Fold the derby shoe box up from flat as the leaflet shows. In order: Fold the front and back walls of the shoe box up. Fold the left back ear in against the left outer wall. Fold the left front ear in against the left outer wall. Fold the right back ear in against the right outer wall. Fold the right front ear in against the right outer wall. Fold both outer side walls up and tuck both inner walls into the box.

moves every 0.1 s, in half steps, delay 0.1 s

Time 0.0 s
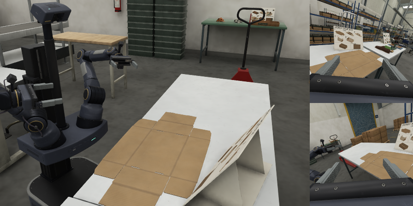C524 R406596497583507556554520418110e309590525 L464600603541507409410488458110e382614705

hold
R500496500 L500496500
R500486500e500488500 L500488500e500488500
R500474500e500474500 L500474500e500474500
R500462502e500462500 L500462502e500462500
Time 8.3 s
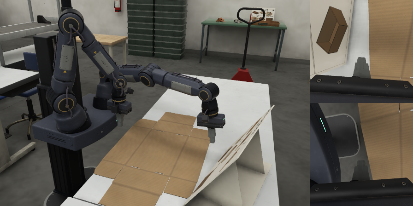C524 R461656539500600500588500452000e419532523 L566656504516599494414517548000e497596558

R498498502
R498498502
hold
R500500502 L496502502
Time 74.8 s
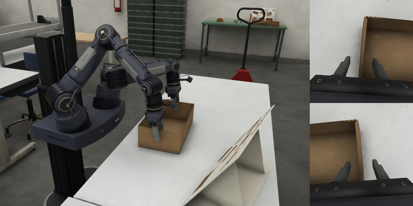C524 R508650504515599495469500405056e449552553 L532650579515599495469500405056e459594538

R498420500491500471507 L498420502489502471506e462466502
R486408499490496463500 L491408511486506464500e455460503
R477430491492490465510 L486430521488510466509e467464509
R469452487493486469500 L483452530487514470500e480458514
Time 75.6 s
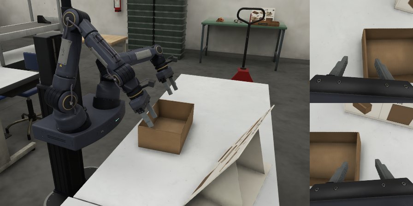C524 R498628500555583493485502401074e410531534 L527628588549583473454498411073e451576543

R455466485495480469503 L474468539487520472504
R465470488495484475500e400510401 L478476532490516479500
R477482493496490483500 L484484522492512485500
R478492498499492488500 L488486519493510487500
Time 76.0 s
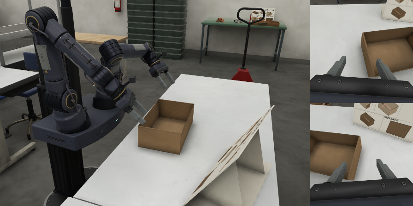C524 R490622497571570499498501400077e389532512 L522623595558571459443499418077e455564551

R478492498499490490500 L488486519493508489500
R482488496499492488500 L488488517495506491500
R490490497 L493494511497504494500
hold
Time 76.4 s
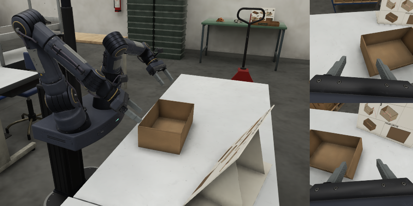C524 R487620496577564503503500400077e383533509 L520620598560565453439500421077e457559557

hold
hold
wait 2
R498498502
R498496502
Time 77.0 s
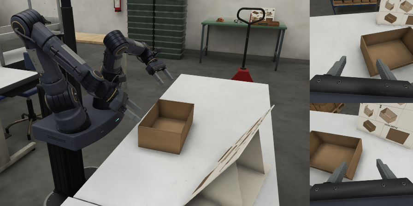C524 R487620496577564503503500400077e383533510 L520620598561564453438500421077e457559557

hold
hold
hold
hold
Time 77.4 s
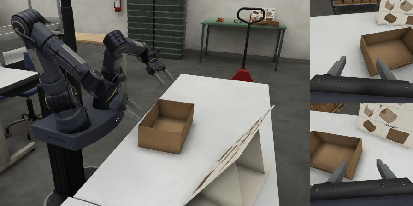C524 R487620496577564503503500400077e383533510 L520620598561564453438500421077e457559557

hold
hold
hold
hold
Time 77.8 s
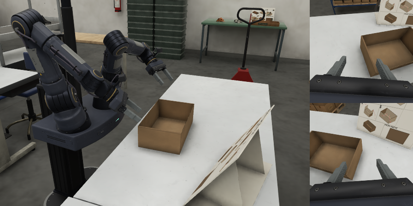C524 R487620496577564503503500400077e383533510 L520620598561564453438500421077e457559557

hold
hold
hold
hold
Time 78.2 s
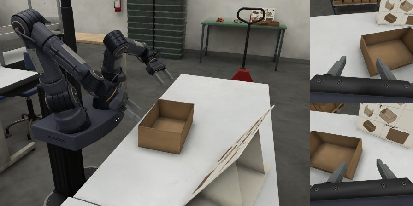C524 R487620496577564503503500400077e383533510 L520620598561564453438500421077e457559557

done
